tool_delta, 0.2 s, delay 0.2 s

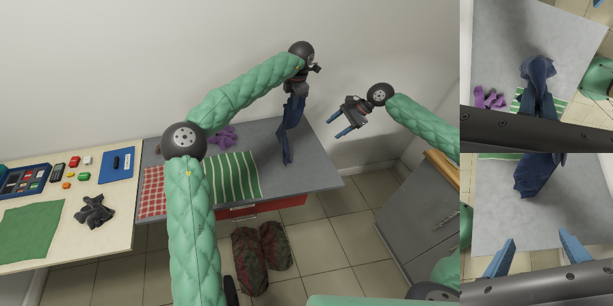R 393 725 740, -61 79 1, -24 -20 95, 72. L 209 602 758, 2 100 1, 23 1 -97, 6. Base. Camera 1645, -6 75 65, 100 7 0

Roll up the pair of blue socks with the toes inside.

R530493516491517508504 L494538446499497512498 B500500500
